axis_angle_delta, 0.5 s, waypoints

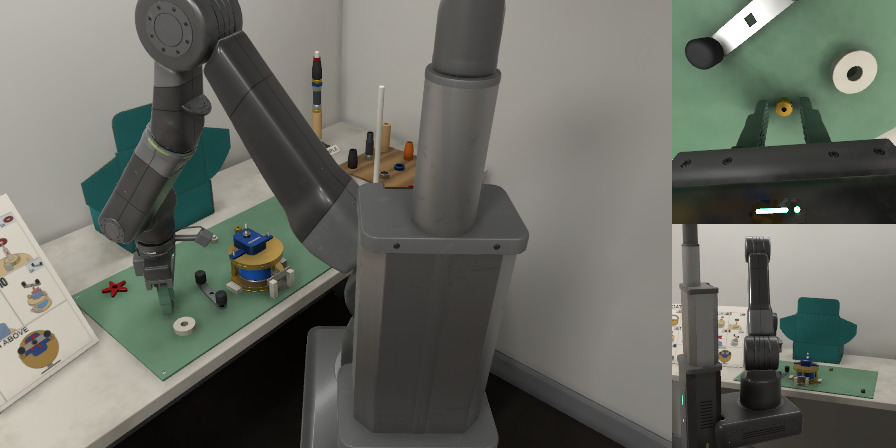R 266 408 16, 0 0 -100, -98 -20 0, 33. Base. Camera -548 95 703, 85 -1 -53, 0 -100 2

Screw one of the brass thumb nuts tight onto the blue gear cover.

position: -0.1 0.0 0.0; gripper: 0.7
base: 0.0 0.0 0.0
